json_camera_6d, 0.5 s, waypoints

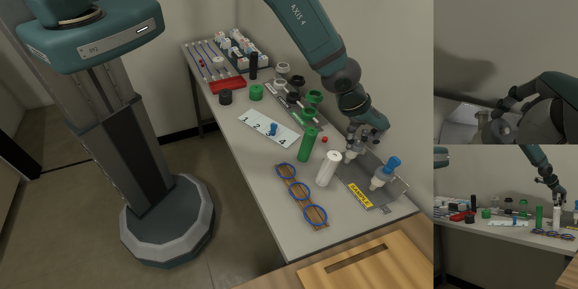R 392 -5 610, 7 67 74, 97 12 -20, 14, tips 1 25 124, 28 63 125, 7 45 69. Base. Camera 576, -7 -68 -73
{"arm": {"position": [0.392, -0.005, 0.610], "rotation": [0.223, -0.729, 0.647, 0.972, 0.121, -0.200], "gripper": 0.014, "thumb": [0.001, 0.025, 0.124], "index": [0.028, 0.063, 0.125], "middle": [0.007, 0.045, 0.069]}, "base": [0.000, 0.000, 0.000]}

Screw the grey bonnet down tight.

{"arm": {"position": [0.392, -0.006, 0.610], "rotation": [0.222, -0.730, 0.646, 0.973, 0.120, -0.198], "gripper": 0.005, "thumb": [0.019, 0.041, 0.119], "index": [0.018, 0.051, 0.120], "middle": [0.007, 0.045, 0.068]}, "base": [0.000, 0.000, 0.000]}
